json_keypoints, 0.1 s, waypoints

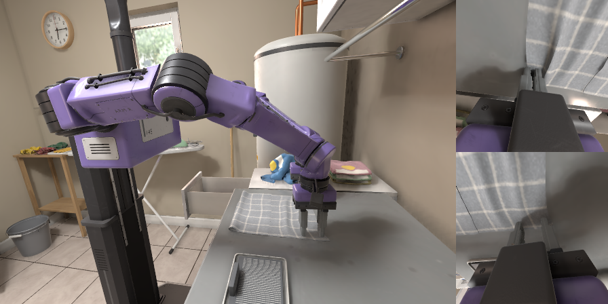R 603 -121 872, 0 -1 -100, 100 8 0, 34. L 611 88 864, 1 0 -100, -100 2 -1, 7. Base. Camera 508 -629 1222, -22 94 -25, 98 21 -6
{"right": {"points": [603.4, -119.9, 992.1, 576.4, -122.7, 872.1, 630.3, -118.5, 872.1]}, "left": {"points": [610.3, 87.7, 983.6, 597.4, 88.1, 863.6, 624.6, 87.5, 863.7]}, "base": [0.0, 0.0, 0.000]}

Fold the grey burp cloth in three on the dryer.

{"right": {"points": [600.1, -118.8, 995.0, 573.8, -122.4, 874.9, 627.4, -116.1, 875.1]}, "left": {"points": [611.0, 88.4, 980.5, 597.5, 88.9, 860.5, 624.2, 88.3, 860.4]}}
